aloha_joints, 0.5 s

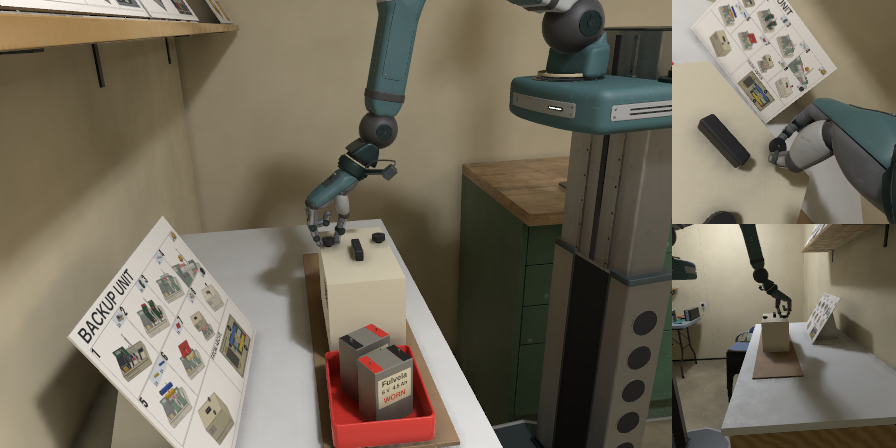R joints 0 55 113 -25 -2, 584 17 185, 1 -2 -100, 100 4 1, 9, tips 15 30 125, 16 64 126, 6 44 70. Torso joints 952. Camera 785 1007 587, -20 -92 -35, -97 23 -5
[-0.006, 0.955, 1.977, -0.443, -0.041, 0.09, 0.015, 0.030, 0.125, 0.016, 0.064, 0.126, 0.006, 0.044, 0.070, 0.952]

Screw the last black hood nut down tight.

[-0.006, 0.954, 1.977, -0.442, -0.040, 0.16, 0.007, 0.027, 0.125, 0.023, 0.068, 0.126, 0.006, 0.044, 0.069, 0.952]
